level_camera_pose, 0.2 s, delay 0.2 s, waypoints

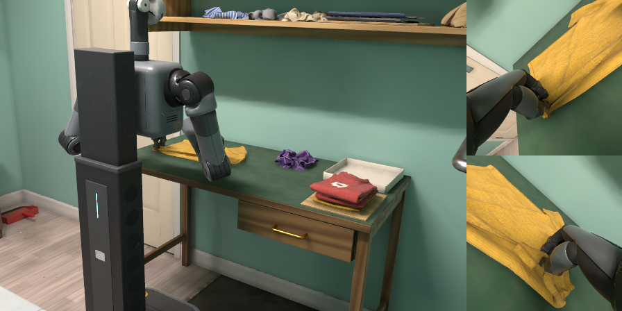R -76 606 1985, 0 100 1, 52 -1 85, 0, tips 17 43 121, 25 59 125, 6 58 124, -13 53 121. L -338 610 2122, 0 100 0, -57 0 -82, 0, tips 17 -45 121, 25 -59 125, 6 -57 124, -13 -52 121. Base. Camera 637, 1 29 96, 100 -3 0
R481651746500600501552499585000t500500500i500500500m500500500r500500500 L416652781500600500443500418000t500500500i500500500m500500500r500500500 B500500500

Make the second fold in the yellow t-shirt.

R482651748500600501551499586017t500485502i501505500m500506500r499511500 L416652782499600500443500418016t500517503i501494500m500493500r499489500
